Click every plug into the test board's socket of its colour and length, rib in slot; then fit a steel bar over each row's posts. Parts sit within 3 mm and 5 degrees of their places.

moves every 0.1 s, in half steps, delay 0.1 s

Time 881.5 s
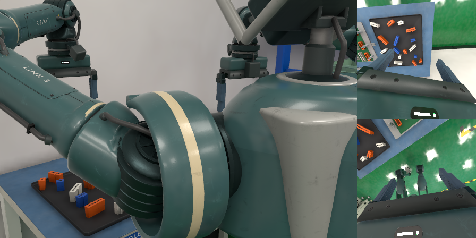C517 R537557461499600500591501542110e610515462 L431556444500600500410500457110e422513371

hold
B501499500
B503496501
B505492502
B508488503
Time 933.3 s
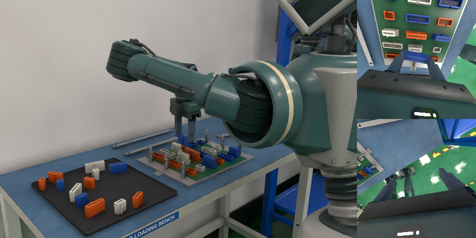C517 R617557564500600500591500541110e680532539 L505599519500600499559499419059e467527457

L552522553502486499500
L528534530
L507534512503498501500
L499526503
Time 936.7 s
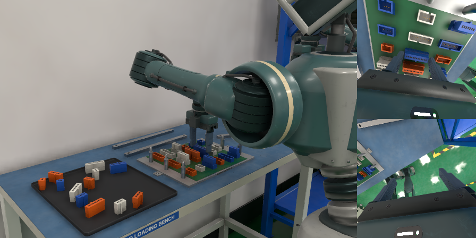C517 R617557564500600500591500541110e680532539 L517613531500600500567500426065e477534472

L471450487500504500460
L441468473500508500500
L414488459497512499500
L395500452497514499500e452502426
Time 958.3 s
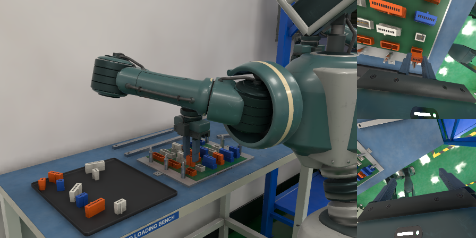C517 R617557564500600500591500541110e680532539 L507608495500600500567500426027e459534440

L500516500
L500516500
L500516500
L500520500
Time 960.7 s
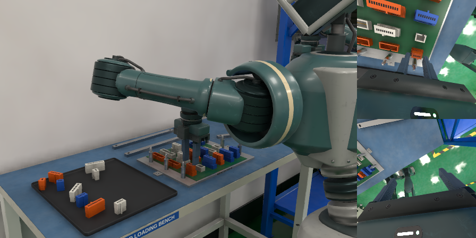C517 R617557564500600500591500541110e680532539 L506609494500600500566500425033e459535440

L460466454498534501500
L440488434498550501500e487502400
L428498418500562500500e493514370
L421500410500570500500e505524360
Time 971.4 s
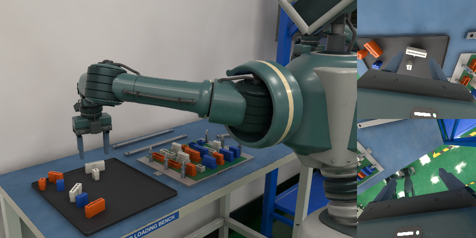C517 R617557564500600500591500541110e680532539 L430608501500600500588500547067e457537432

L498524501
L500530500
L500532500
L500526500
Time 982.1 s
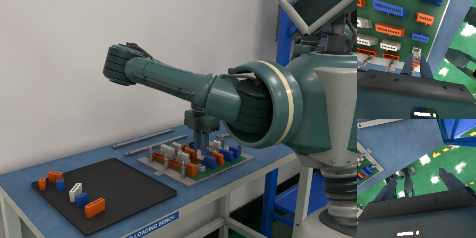C517 R617557564500600500591500541110e680532539 L514606502500600500567500426019e464529451

L500504500
hold
hold
L499506498
L499514498
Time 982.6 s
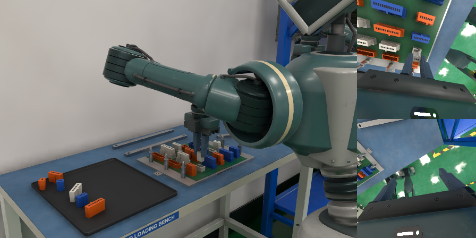C517 R617557564500600500591500541110e680532539 L514607502500600500567500426019e464530452

L499516498
L500514500
L500516500
L500518500
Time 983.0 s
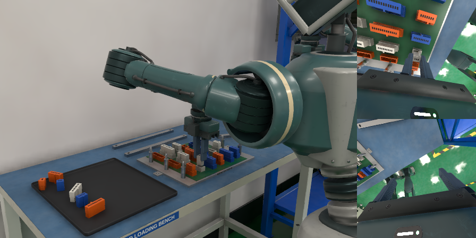C517 R617557564500600500591500541110e680532539 L514611502500600500567500426019e464531452

L500520500
L498522501
L498524501
L498526501
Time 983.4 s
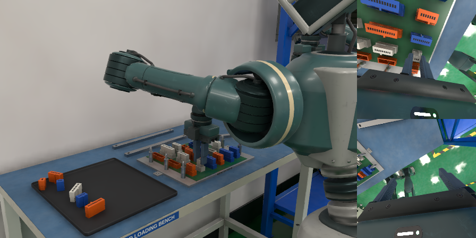C517 R617557564500600500591500541110e680532539 L514614502500600500567500426019e464533453

L498520501
L498518501
L498510501
L500500500
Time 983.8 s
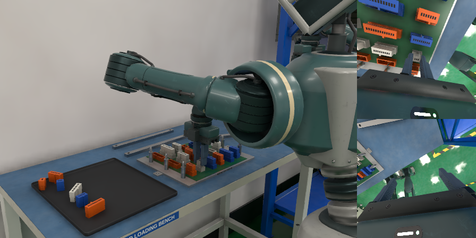C517 R617557564500600500591500541110e680532539 L514615502500600500567500426019e464534453

L500498500
hold
hold
hold
L500498500500500500510
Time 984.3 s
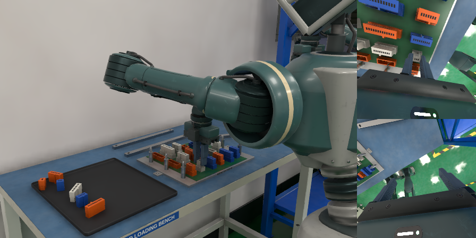C517 R617557564500600500591500541110e680532539 L514615502500600500567500426019e464534453

L500498500500500500506
hold
hold
L500498500
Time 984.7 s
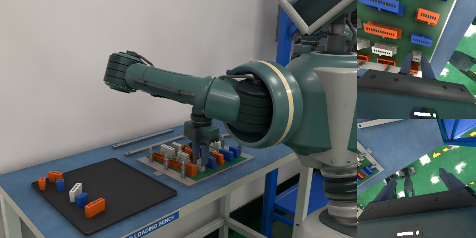C517 R617557564500600500591500541110e680532539 L514614502500600500567500426025e464534453

L500482500
L497462499500502500500
L486452490500508500500
L473452475500516500534e488472454
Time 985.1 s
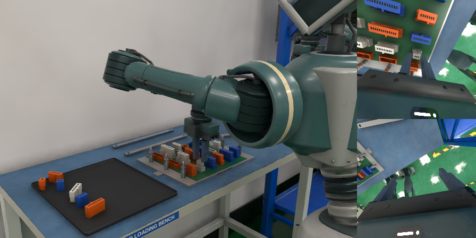C517 R617557564500600500591500541110e680532539 L514610502500600500567500426025e464532452

L447470453500530500500
L423490433500542500500
L408498420500550500500
L402500415498556501500
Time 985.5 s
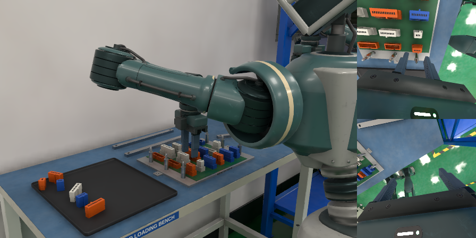C517 R617557564500600500591500541110e680532539 L503603492500600500550500413045e459530434

L400502414498558501500e499528355
L399502412498558501500
L400500411498558501500
L399500412498558501500
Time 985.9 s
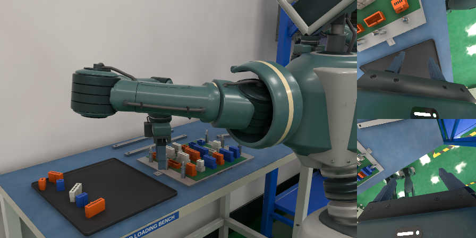C517 R617557564500600500591500541110e680532539 L482603473500600501509501400059e458537402

L399500412498556501500
L399504412498556501500
L403512416499554503500
L412522423499550503500
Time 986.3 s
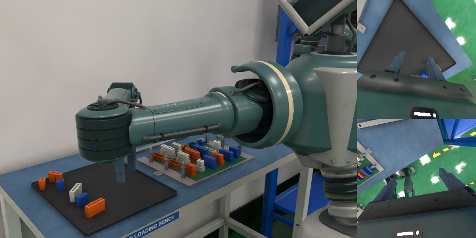C517 R617557564500600500591500541110e680532539 L460604454501600501466501406059e467547379

L434522442498536501500e524520471
L457520465498522501500
L477512486499512503500
hold
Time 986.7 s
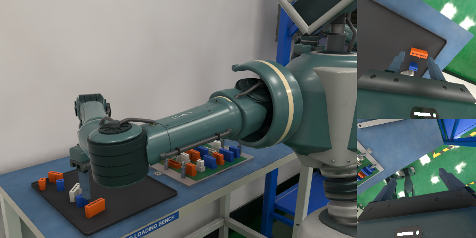C517 R617557564500600500591500541110e680532539 L446608441501600501441501420059e473552371

hold
hold
hold
L500510500
L500524500
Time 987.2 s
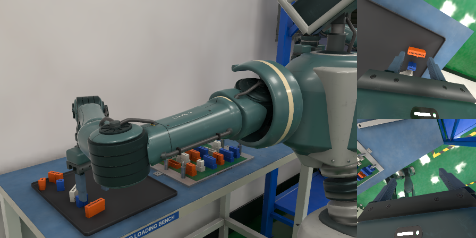C517 R617557564500600500591500541110e680532539 L445609440500600500439500421059e474552371

L500530500
L500530500
L500524500
L498516501500500500460
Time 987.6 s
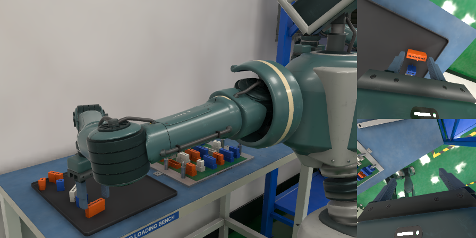C517 R617557564500600500591500541110e680532539 L445615440500600500439500421059e473551371

L500508500500500500460
L500502500500500500460
L500502500500500500490
L500498500500500500490
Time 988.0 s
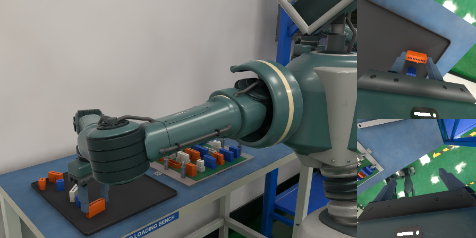C517 R617557564500600500591500541110e680532539 L445617440500600500439500421051e473551372

L500480500500500500490
L501456502
L505434511500496500500
L511426526500488500500
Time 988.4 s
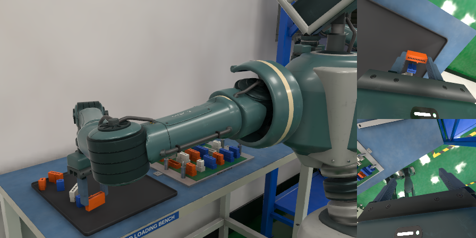C517 R617557564500600500591500541110e680532539 L445610441500600500440500420051e473551371

L524442558499472498500
L536466588499458498500
L545486611500448500500
L553496623500442500500
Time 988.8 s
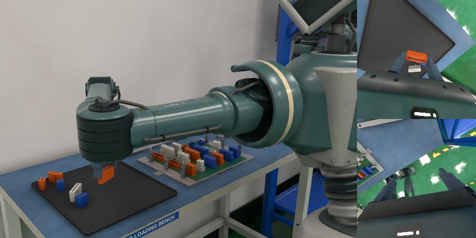C517 R617557564500600500591500541110e680532539 L451599456500600500461500408051e467546380

L556500628502440499500e458446622
L554502629502438499500
L551500628503438501500
L553500627502440499500
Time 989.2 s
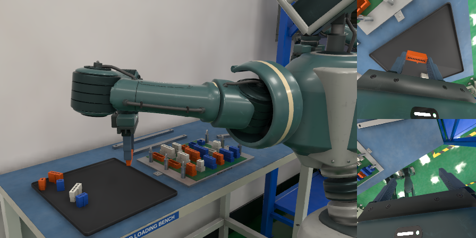C517 R617557564500600500591500541110e680532539 L463599483500600499506499400051e458535406

L553500627502440499500
L553502627503438501500e521478633
L548504619503444501500
L542510601502452499500
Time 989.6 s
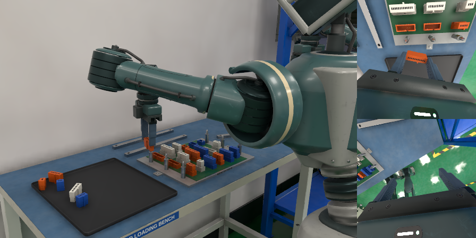C517 R617557564500600500591500541110e680532539 L474599511500600499549499413051e459529436

L527524570502466499500
L513534537503480501500
L502532515
L498524504
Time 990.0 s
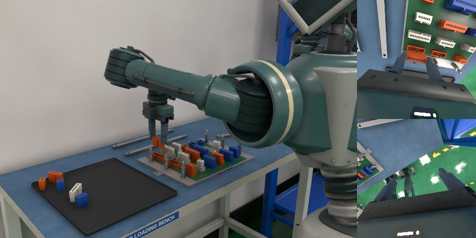C517 R617557564500600500591500541110e680532539 L480605524500600500567500426051e464531453

L498514501
hold
L500500500
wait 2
L499506498
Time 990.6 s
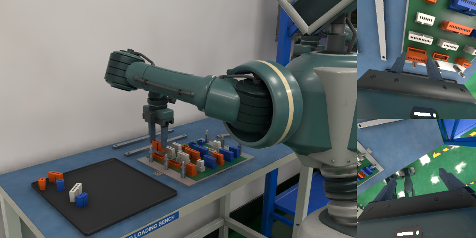C517 R617557564500600500591500541110e680532539 L479608524500600500567500426051e464533454

L501512497
L501516497
L499516498
L500516500
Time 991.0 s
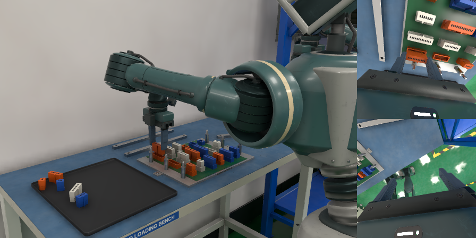C517 R617557564500600500591500541110e680532539 L479610524500600500567500426051e464534454

L500516500
L500518500
L500522500
L500524500
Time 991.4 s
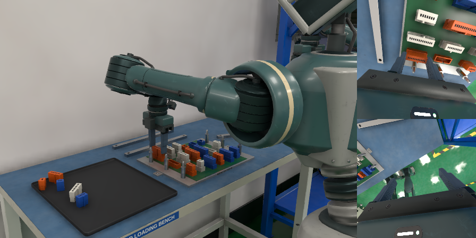C517 R617557564500600500591500541110e680532539 L479613524500600500567501426051e464535454

L500526500
L500526500
hold
L500508500
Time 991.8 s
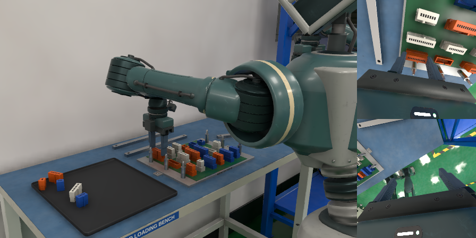C517 R617557564500600500591500541110e680532539 L479615524500600500567500426051e464536455

L500500500
L500498500
hold
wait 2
L500498500500500500510
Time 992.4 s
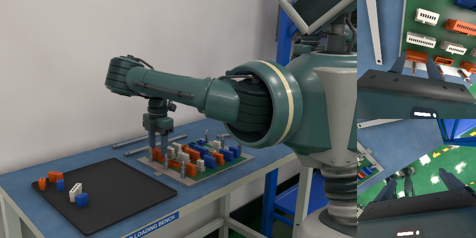C517 R617557564500600500591500541110e680532539 L479615524500600500567500426051e464536454

L500498500500500500506
hold
hold
L500496500
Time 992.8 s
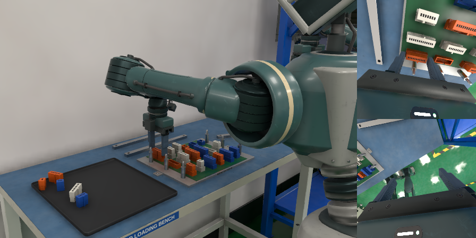C517 R617557564500600500591500541110e680532539 L479614524500600500567500426057e464536454

L500482500
L499466498e500478493
L489454493500498500500e498472485
L474452485500494500494
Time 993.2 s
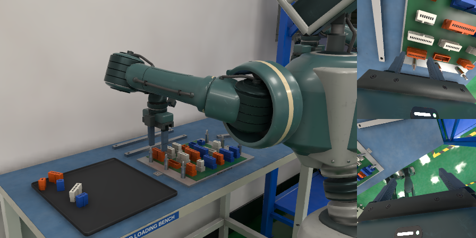C517 R617557564500600500591500541110e680532539 L479609524500600500567500426057e464534454

L449468471499490498500
L421488457500486500500
L402498445500484500500
L395500440500482500500
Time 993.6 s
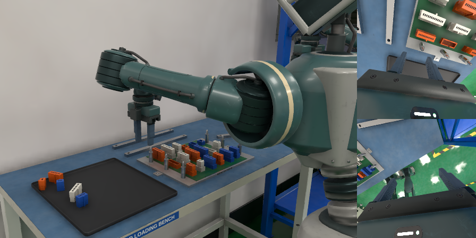C517 R617557564500600500591500541110e680532539 L466603516500600500574500432051e461531445

L392500440500480500500
L391502438498482501500e490504450
L391502438498482501500e494500459
L392500440500480500500
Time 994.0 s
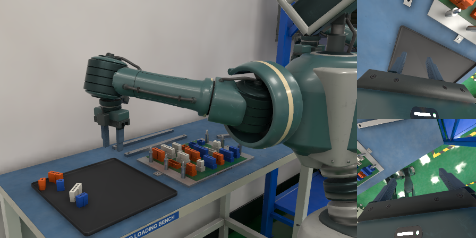C517 R617557564500600500591500541110e680532539 L442604503500600500582500443051e458533432

L394500439500480500500
L394504439500482500500
L399514443498482501500
L410524450499484503500
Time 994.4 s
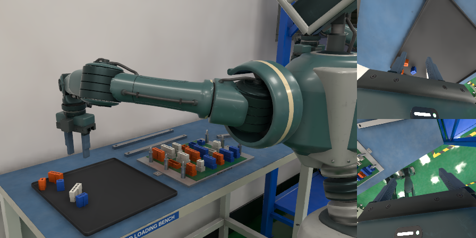C517 R617557564500600500591500541110e680532539 L418604489501600500590499456051e456536426

L436524465501488502500
L461518479500494500500
L481510493
hold
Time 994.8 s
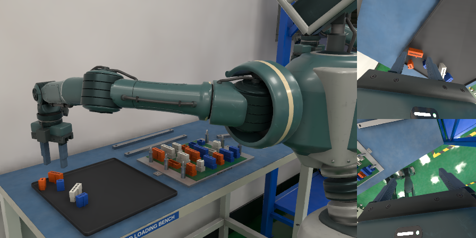C517 R617557564500600500591500541110e680532539 L406609482501600500593499463051e456540428

hold
hold
L500512500
L499524498
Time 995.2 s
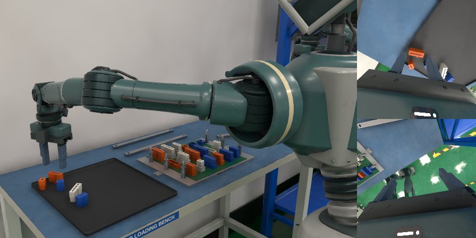C517 R617557564500600500591500541110e680532539 L405609482500600500593500463051e456540429

L500530500
L501530502
L500524500
L500516500501498502460
